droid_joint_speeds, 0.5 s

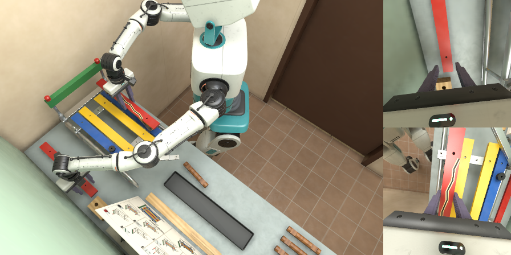R joints 104 -14 -96 60 111 -87 -71, 427 147 188, -7 5 -100, 59 81 0, 39. L joints 79 46 -79 40 83 -86 -42, 571 506 56, 0 0 -100, -57 -82 0, 54. Torso joints 334. Base. Camera 102 820 1255, 2 -47 -88, -100 -7 2

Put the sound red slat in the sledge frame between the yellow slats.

[0.00, 0.00, 0.00, 0.00, 0.00, 0.00, 0.00, 0.85, -0.12, -0.09, 0.02, -0.14, -0.01, 0.13, -0.05, 0.58, 0.000, 0.000, 0.000, 0.000]
